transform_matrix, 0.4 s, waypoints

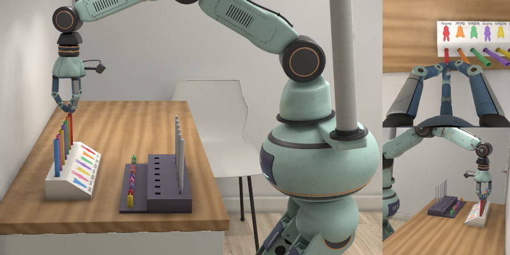R 626 -80 162, 1 4 -100, 51 86 4, 2, tips 0 -7 145, 11 6 146, -7 4 146. Base. Camera 429 1638 558, -9 -96 -26, -100 9 2
matrix: -0.862 0.506 0.012 0.626 0.506 0.862 0.036 -0.080 0.008 0.038 -0.999 0.162; gripper: 0.002; thumb: 0.000 -0.007 0.145; index: 0.011 0.006 0.146; middle: -0.007 0.004 0.146
base: 0.000 0.000 0.000

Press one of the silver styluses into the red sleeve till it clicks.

matrix: -0.862 0.506 0.015 0.626 0.506 0.862 0.036 -0.080 0.005 0.038 -0.999 0.148; thumb: 0.001 0.005 0.138; index: -0.008 -0.004 0.133; middle: 0.012 -0.004 0.133
